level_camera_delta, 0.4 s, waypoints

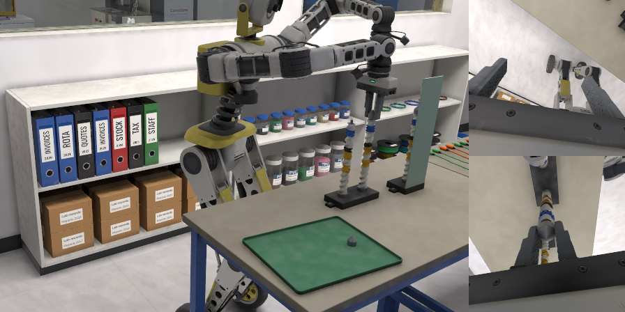R 444 463 1610, 0 100 0, -66 0 75, 23. L 522 409 1929, 0 100 0, -56 0 -83, 110. Base. Camera 741, 2 36 93, 100 -4 0

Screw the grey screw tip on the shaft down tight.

R500500499500500500511 L500500500 B500500500
